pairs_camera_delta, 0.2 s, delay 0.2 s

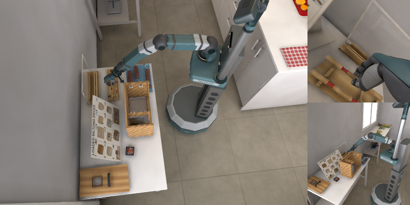R -341 -144 1771, -1 42 91, -100 8 -5, 7, tips 15 34 124, 21 55 125, 5 56 125. Base. Camera 2426, 1 -40 -92

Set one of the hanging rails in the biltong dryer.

position x=-2 y=-4 z=-10 rotation rx=-0.1 ry=+0.0 rz=-0.1 grip=-7 thumb thumb_x=+2 thumb_y=+18 thumb_z=-6 index index_x=-1 index_y=-12 index_z=-5 middle middle_x=+0 middle_y=-6 middle_z=-3 | base forward=+0 left=+0 turn_left=+0.0
